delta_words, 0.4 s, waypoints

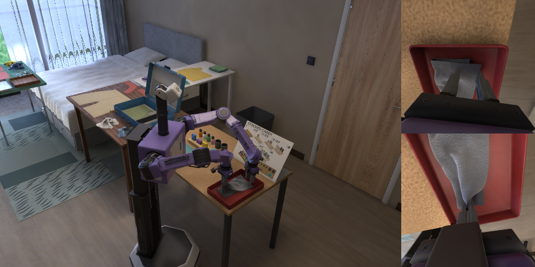R 163 1304 1569, 0 100 0, 59 0 -81, 4. L 336 1323 1638, -4 100 7, 49 8 -87, 38. Base. Camera 2207, 0 51 86, 100 -1 0

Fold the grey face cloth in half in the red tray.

R near 1 tipaway 0 close 3 L left 2 down 34 near 2 tipaway 0 B500500500
